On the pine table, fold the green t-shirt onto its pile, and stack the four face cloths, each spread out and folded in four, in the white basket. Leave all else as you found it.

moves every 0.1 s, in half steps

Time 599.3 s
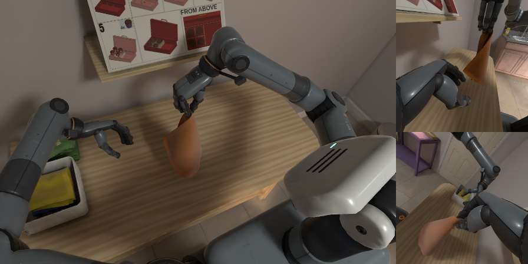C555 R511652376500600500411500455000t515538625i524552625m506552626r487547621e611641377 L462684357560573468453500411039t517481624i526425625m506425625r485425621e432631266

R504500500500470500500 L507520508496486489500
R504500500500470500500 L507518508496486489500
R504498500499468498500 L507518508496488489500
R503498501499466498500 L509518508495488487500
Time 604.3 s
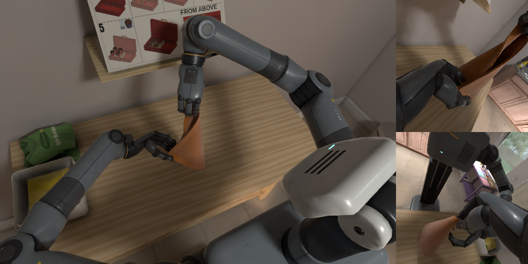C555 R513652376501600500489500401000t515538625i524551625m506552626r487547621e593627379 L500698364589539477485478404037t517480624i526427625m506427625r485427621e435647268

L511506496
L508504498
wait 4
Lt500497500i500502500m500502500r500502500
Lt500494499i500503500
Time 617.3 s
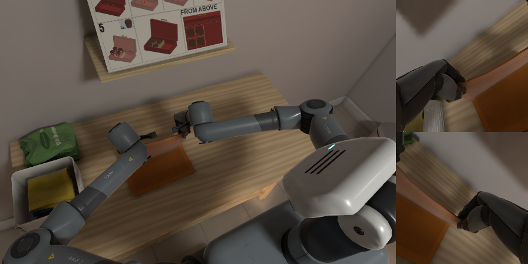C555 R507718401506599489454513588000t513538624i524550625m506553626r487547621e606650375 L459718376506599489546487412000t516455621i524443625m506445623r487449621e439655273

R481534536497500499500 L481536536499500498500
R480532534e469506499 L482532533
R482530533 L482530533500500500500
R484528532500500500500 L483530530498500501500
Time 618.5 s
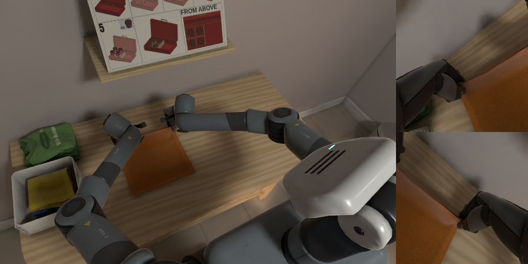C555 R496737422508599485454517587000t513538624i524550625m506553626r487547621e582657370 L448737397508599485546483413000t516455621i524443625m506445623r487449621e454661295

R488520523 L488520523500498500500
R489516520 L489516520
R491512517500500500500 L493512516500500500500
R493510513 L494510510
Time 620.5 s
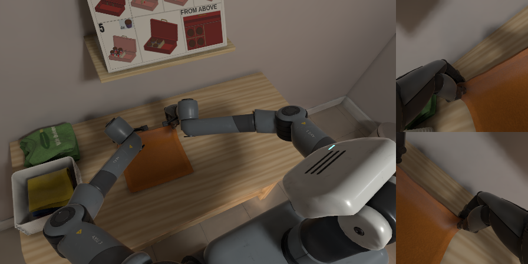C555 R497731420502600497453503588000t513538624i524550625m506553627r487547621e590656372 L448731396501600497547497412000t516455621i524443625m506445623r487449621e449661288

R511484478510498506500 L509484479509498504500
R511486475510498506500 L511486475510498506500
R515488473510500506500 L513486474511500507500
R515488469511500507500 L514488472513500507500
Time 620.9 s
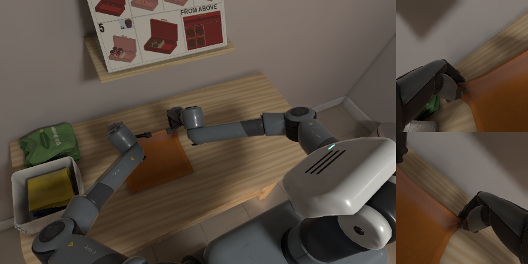C555 R499728415497600506452494588000t513538624i524550625m506553627r487547621e598657373 L451728391497600505548506412000t516455621i524443625m506445623r487449621e446663280

R515488466511500507500 L515488469513500507500
R517488465514498508500 L516490468513498507500
R518492467514498508500e534508495 L516492468514498508500
R517494465513500507500e529506495 L516494468514498508500
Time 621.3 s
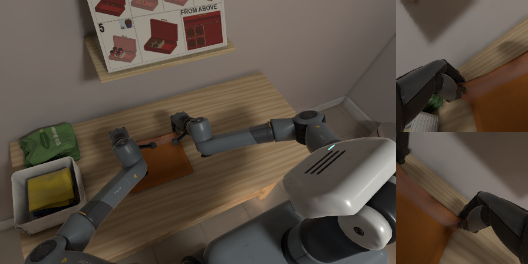C555 R503726408491598516452482586000t513538624i524550625m506553627r487547621e606659372 L454726384491598515548518414000t516455621i524443625m506445623r487449621e444665271

R517496465513500507500e528508493 L515496469513500507500
R517498465513498507500 L515498469513500507500
R516500468511498507500 L515502469511498507500e497506467
R516502468511500507500 L516504471511498507500e499508470
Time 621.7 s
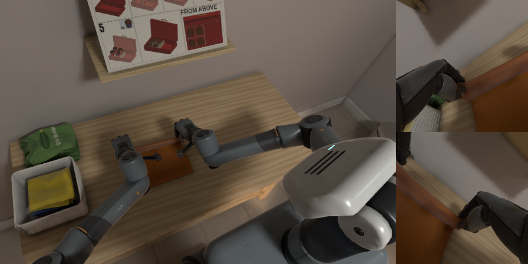C555 R506725401486596524453472583000t513538624i524550625m506553627r487547621e611661370 L457725378486596525548528417000t516455621i524443625m506445623r487449621e443667263

R516506468511500507500 L515506469511500507500
R516508468513500507500 L514510467511500507500
R515510466513498507500 L515510469513500507500
R515512466511498507500 L515512469512500505500
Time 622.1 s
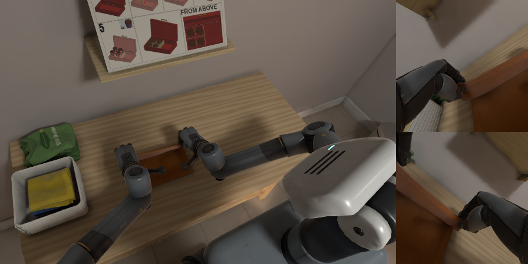C555 R509727394481592533454462580000t513538624i524550625m506553627r487547621e616665367 L460727371481592533546538420000t516455621i524444625m506445623r487449621e444671256

R516512468511500507500 L514512472510500506500
R516512471510500506500e509512488 L514514472510498506500
R514514472507500505500e507510492 L513516474510498506500
R512516473507500505500 L511516475507500505500
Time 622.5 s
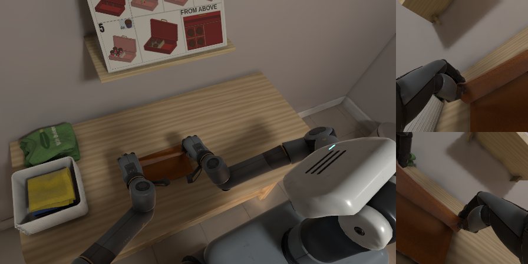C555 R512730388477589539456454577000t513538624i524550625m506553627r487547621e618668364 L462730366477589540545546423000t516455621i524444625m506445623r487449621e447674250

R513516474507500505500 L511516475507500505500
R512518477507500505500 L511518478507500505500
R512520477507500505500 L511522478506500503500e507506487
R511524475507500505500 L511524478506500503500
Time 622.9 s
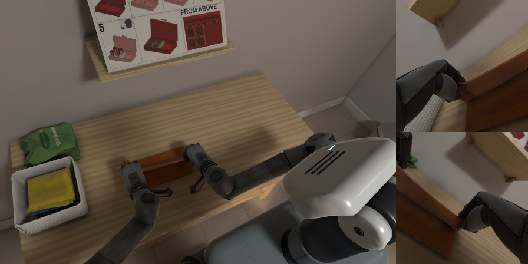C555 R515734382474586544457448574000t513538624i524550625m506553627r487547621e620672361 L465734361474586544543551426000t516455621i524444625m506445623r487449621e448676246

R511526478506500503500 L509526479506500503500
R511526478506500503500 L510528481506500503500
R510524481506500503500 L508526482505500504500
R509522483504500502500 L509524483504500502500
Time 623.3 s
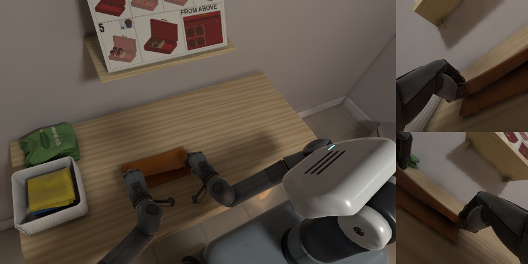C555 R517739378472583548458444572000t513538624i524550625m506553627r487547621e620676358 L467740357472583548542555428000t516455621i524444625m506445623r487449621e451678244

R507518487504500502500 L507518487504500502500
R506514490e496504498 L504514491
R503508494 L502508495
hold
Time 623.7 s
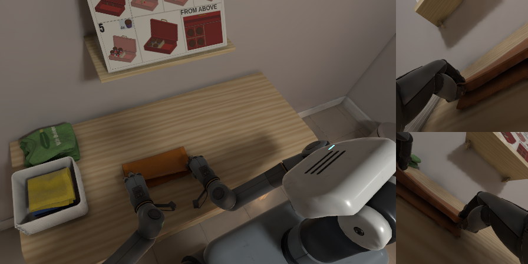C555 R518742376471582549459443571000t513538624i524550625m506553627r487547621e619677357 L467742355471582549541557429000t516455621i524444625m506445623r487449621e452679243

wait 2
R503502501
R504504500 L498502501
R507504501
R507504501t509540479 L497502499t505472485
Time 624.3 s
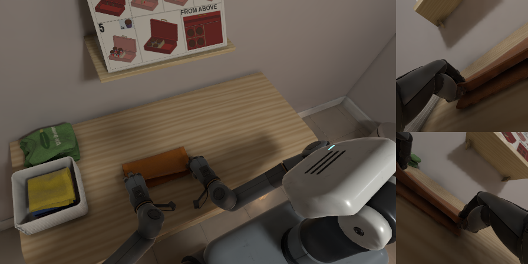C555 R518742376471582549459443571000t513538624i524550625m506553627r487547621e620677357 L467742355471582549542557429000t516455621i524444625m506445623r487449621e452679243

R503502501t507532485i499484492m500489493r500502501 L498500501t504480490i499516493m500506498r500499500
R501500502t505516494i499494497m500495496r500504500 L497498502t502497499i500506498m500501500r500495500
R498496505t504499499i501509501m500505498r499508500 L496496505t501509502i500498500m500497501r499492500
R497496506t504501499i500502499m500500498r500505500 L494496506t501510503m500497501
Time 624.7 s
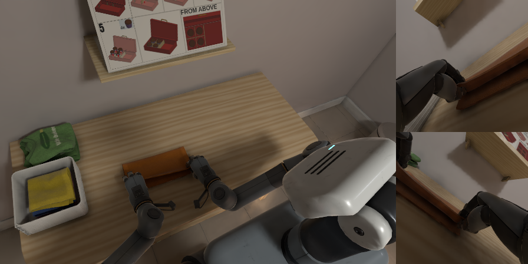C555 R519742377471582549459443571000t514538624i524553625m506555626r487551621e620677357 L467742356471582549541557429000t516458622i524443625m506443624r487445621e452679243

R497496506t504496499i501507499m500505498r499508500 L494496506t501514502i501494499m500493500r499493500
R497494506t502497500i500503499m500502500r500504500 L497496506t500508501i500497500m500497500r500497500
R497494506t502491500i501510499m500507500r499508500 L497494506t500508500i501493500m500493500r499494500
R496494505t500496500i500504500m500503500r500504500 L498494505t500501500i500497501m500498501r500497500
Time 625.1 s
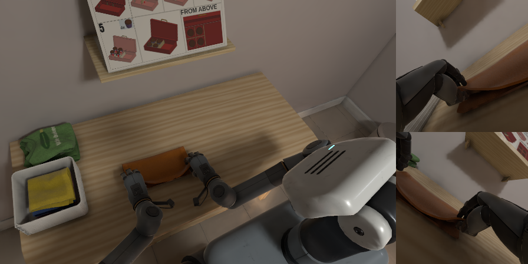C555 R518741378471582549459443571008t518535623i525560624m506559624r486558621e620677357 L466741357471582549542557429015t517470624i525438625m506438624r486438621e452679244

R496494505t499492500i501507500m500508500r499508500 L498494505t500505500i501494500m500494500r499493500
Rt499497500i500502501m500504500r500504500 L499496503t500501500i500498500m500498500r500497500
R500496500t499493500i501506500m500508500r499508500 L502496499t500505500i500496500m500495500r500495500
R503496494t499497500i500503500m500503500r500503500 L505496493t500502500i500498500m500498500r500499500
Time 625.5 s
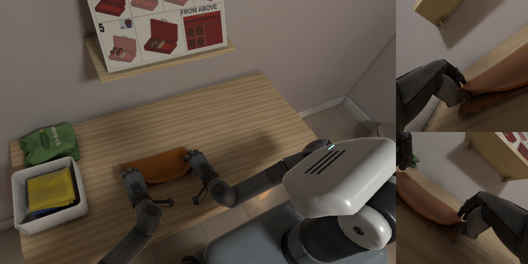C555 R517740379471582549459443571021t517528623i525566624m506566624r486566621e620676357 L466740358471582549541557429023t517473624i525433625m506433624r486432621e451679244

R507496489t500495500i500505500m500505500r500505500 L508496486t500504500i500496500m500496500r500497500
R509496483497500499500 L510498481t500502500i500498500m500498500e495492491
R510496481t500496500i500503500m500503500r500504500 L512498477499500498500t500503500i500497500m500497500r500497500
R511498482497500499500i500502500m500502500 L512496477496500498500
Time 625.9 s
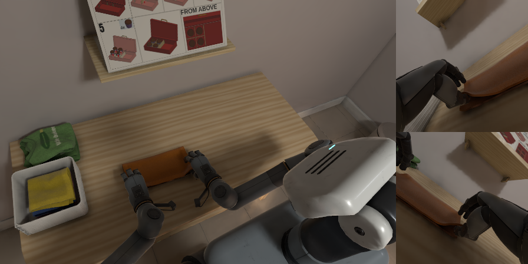C555 R519740376472583548459444572031t517523623i526570624m506571624r485571621e621676357 L468739354472583549542556429030t517477624i526430625m506429625r485429621e451677242

R511498482496500498500t500497500i500502500m500502500r500502500 L514498476t500503500i500498500m500498500r500498500
R511496482t500497500i500503500m500503500r500502500 L513496479497500499500i500498500m500498500r500498500
R509496483496500498500r500502500e504496502 L511496482496500498500t500502500i500498500m500498500r500497500
R507494489496500498500t500497500i500503500m500503500r500503500 L508494486496500498500t500502500i500498500m500498500
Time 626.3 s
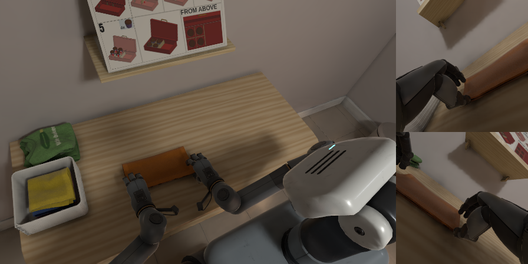C555 R521739372473584546458446573037t517520623i526573624m506574624r485573621e623676356 L470739349473584546543554427035t517479624i526427625m506427625r485427621e450677239

R506490494496500498500 L507490492496504498500t500503500i500497500m500497500r500497500
R508488498495502496500t500497500i500503500m500503500r500503500 L506488494494508497500m500498500
R509482500493502495500 L505482497493512495500t500503500i500497500m500497500r500497500
R510476501490504494500t500497500i500503500m500503500r500503500 L505476497491516496500
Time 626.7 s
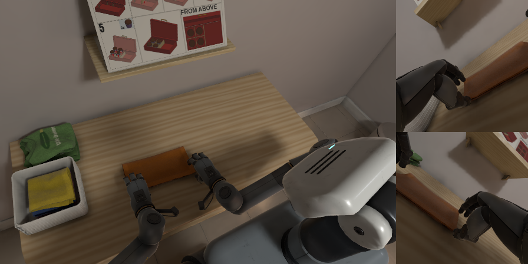C555 R523736371476587543457450576043t517517623i526576624m506577624r485577621e625674357 L472736348478587544540549423041t517482624i526424625m506424625r485424621e448673237

R511474503490504494500t500497500r500503500 L503474498491518496500t500504500i500497500m500497500r500497500
R511476503490504494500i500502500m500502500 L504476500491516496500t500502500i500498500
R508480502493502495500t500498500i500502500m500502500r500502500 L504480500491514496500t500503500i500497500m500497500r500497500
R505484502495502496500 L504484500494512497500
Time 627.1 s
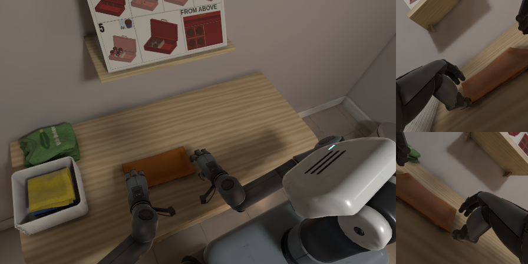C555 R525732371480591537457458580048t517515623i526579624m506579624r485579621e628671358 L473732347485591540532542415047t517485624i526421625m506421625r485421621e444666236

L502490499m500499500r500499500
R502498499
hold
hold
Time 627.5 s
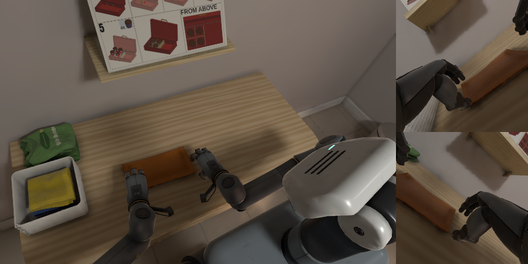C555 R526730371481591537457459581049t517514623i527580624m506580624r484580621e628671359 L473730347487591539529541414049t517486624i527420625m506420625r484420621e443664236

R508496502498500501500 L501498506497506499500
R515492506497500499500 L504494511495512498500
R521490509496500498500e518478508 L506492515493518499500e485476518
R523488508495500498500 L505490518492520498500t500501500
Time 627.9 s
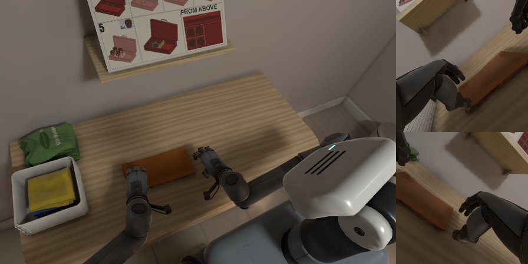C555 R529729373482592535457461582049t517514623i527580624m506580624r484580621e631668359 L474729349491593536521537410050t517486624i527420625m506420625r484420621e441662238

R527486510495500498500 L506488522492522498500
R529484511496500498500 L508488523490526499500
R532482512495500496500 L508490523488528500500
R532482512494500497500 L509488525488528500500
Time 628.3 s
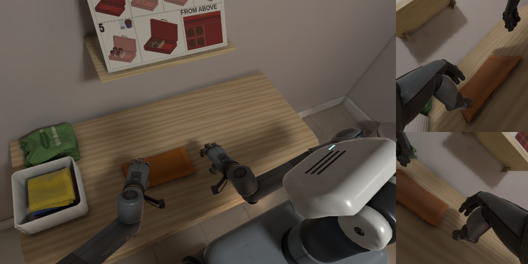C555 R536725375484594531456465583049t517514623i527580624m506580624r484580621e637662359 L476727354499595530503530405050t517487624i527420625m506420625r484420621e437656243

R532482512494500497500 L510490526488528500500
R534482511494500497500 L510492526488530500500i500499500m500499500r500499500
R531482510495500498500e525460500 L509494525489530501500
R528482509495500498500 L508494523489528501500t500501500
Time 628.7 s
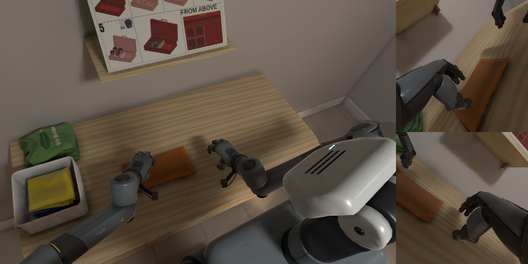C555 R543721377485595527456470584049t517514623i527580624m506580624r484580621e644654359 L479726359504598522482522404051t517487624i527419625m506419625r484419621e434648253

R526482509495500496500 L510496522491528500500
R524482510495500496500 L511500524492530502500i500499500m500499500r500499500
R524482510495500498500 L512504525492532502500
R527480510495500498500 L512506525491532505500t500501500i500499500m500499500r500499500
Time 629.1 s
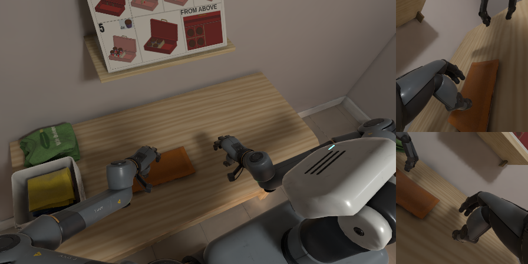C555 R548717379487597523455474585049t517514623i527580624m506580624r484580621e649646358 L481726364507599514460516410052t517488624i527419625m506418625r484418621e433638266

R528480509494500497500 L512506525491532505500
R528478509 L512508525491534505500t500501500i500499500m500499500r500499500
R527478510496500498500 L512510525493534504500
R527478510494500497500 L511510524494532506500t500501500i500499500r500499500
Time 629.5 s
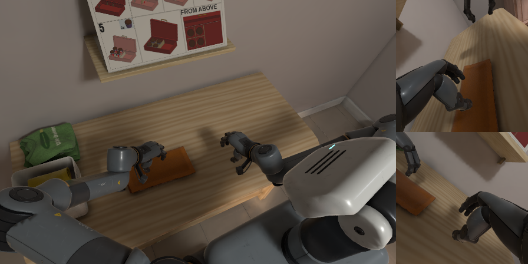C555 R554713381489598519455478586049t517514623i527580624m506580624r484580621e653638356 L484728370506600507438509422054t517489624i527418625m506418625r484418621e437627284

R527478510494500497500 L511512519494530506500
R525478507494500497500 L509510516494528506500
R519484505 L508508509495520503500
R511490503 L505504504498510501500
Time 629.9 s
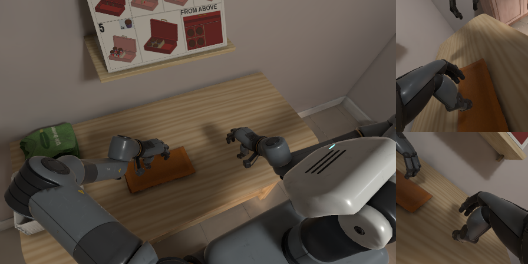C555 R559709382491598516454482587049t517514623i527580624m506580624r484580621e657629353 L485730373504600503425504434055t516489624i527418625m506417625r484417621e445622297

R508494502499500498500 L503504501500506500500
R498496497497498499500e508512491 L501504502500506500500
R494496494e518544476 L502504503499506503500
R505494502497500499500e527560459 L504504502499506503500
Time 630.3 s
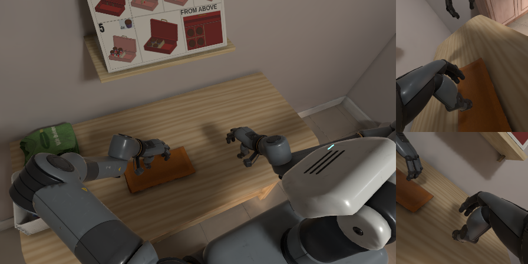C555 R559708382491599514453484587049t517514623i527580624m506580624r484580621e659632350 L485731373503600502422504437055t516489624i527418625m506417625r484417621e446622299

R509490504e531576446 L504504502498506501500
R505490502500498500500e525602431 L503506501498508501500
R510488506500500500500e518624410 L503506501500508500500
R509486508e494650393 L500506500500506500500
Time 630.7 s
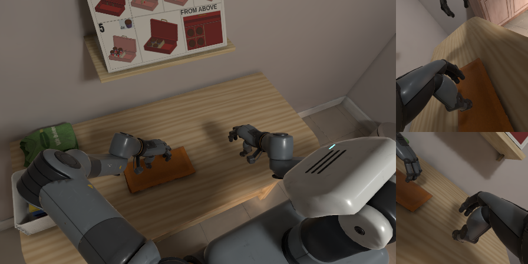C555 R561706383492599512453485587049t517514623i527580624m506580624r484580621e665652335 L486733373503600502419503442055t516489624i527418625m506417625r484417621e448622301

R511488507e462664377 L503506501498506501500
R513484511e425660372 L503508501499508503500
R514482513501500497500e389644377 L501512502501510502500
R515486506498500497500e359624385 L503514501500510500500
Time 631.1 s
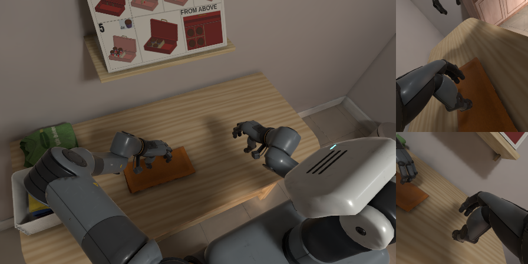C555 R565703385493599512454486588049t517514623i527580624m506580624r484580621e650686308 L487735374502600501415502447055t516489624i527418625m506417625r484417621e450624303

R515488503498500497500e353590406 L503518501498510501500
R516486505498500497500e360560435 L503520501499512503500
R513486507498500497500e381536464 L504520502499512503500
R513486507e408522483 L504520502498510501500
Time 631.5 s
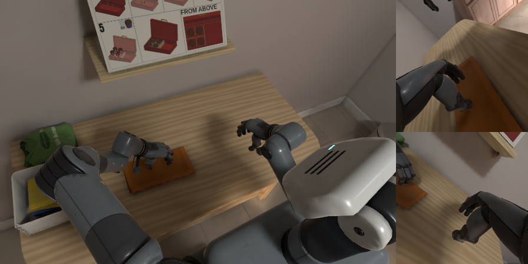C555 R569701385495599509454490588049t517514623i527580624m506580624r484580621e621700293 L487739374500600500411500454055t516489624i527418625m506417625r484417621e452627306

R510488506497500499500e432512493 L503516501498508501500e505520504
R509490504497500499500e449506499 L503512501500506500500e500518500
Re470502501 L500506500500504500500e500512500
R502496499
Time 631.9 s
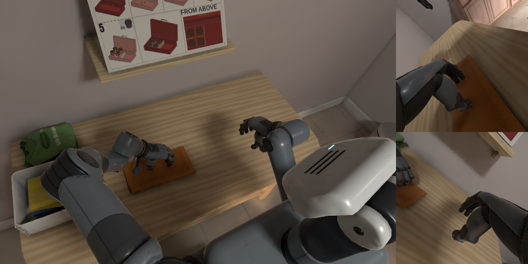C555 R570699386495600508454491588049t517514623i527580624m506580624r484580621e610702292 L487741374500600500409500458055t516489624i527418625m506417625r484417621e453630307

hold
hold
L500500500
L500502500
